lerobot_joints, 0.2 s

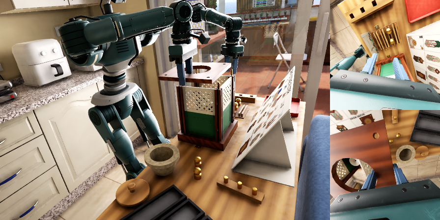R joints 100 38 -91 90 -82 95 -127, 501 -178 315, 0 1 -100, -1 -100 -1, 44. L joints 102 39 -112 80 -74 78 -89, 534 231 227, -5 -5 -100, 81 -58 -1, 46. Torso joints 441. Base. Camera 826 -791 536, -52 74 -43, 85 52 -12
{"right_j1.pos": 99.8, "right_j2.pos": 37.8, "right_j3.pos": -90.8, "right_j4.pos": 90.0, "right_j5.pos": -82.0, "right_j6.pos": 95.0, "right_j7.pos": -127.1, "right_grip.pos": 40, "left_j1.pos": 101.7, "left_j2.pos": 38.7, "left_j3.pos": -111.7, "left_j4.pos": 79.7, "left_j5.pos": -74.0, "left_j6.pos": 78.1, "left_j7.pos": -88.6, "left_grip.pos": 42, "t1.pos": 440.6, "forward.pos": 0.0, "left.pos": 0.0, "turn_left.pos": 0.0}

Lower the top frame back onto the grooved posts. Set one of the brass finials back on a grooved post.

{"right_j1.pos": 99.4, "right_j2.pos": 30.8, "right_j3.pos": -90.0, "right_j4.pos": 87.7, "right_j5.pos": -81.7, "right_j6.pos": 94.4, "right_j7.pos": -122.5, "right_grip.pos": 31, "left_j1.pos": 97.3, "left_j2.pos": 38.2, "left_j3.pos": -113.2, "left_j4.pos": 75.3, "left_j5.pos": -76.5, "left_j6.pos": 73.4, "left_j7.pos": -82.6, "left_grip.pos": 42, "t1.pos": 440.7, "forward.pos": 0.0, "left.pos": 0.0, "turn_left.pos": 0.0}
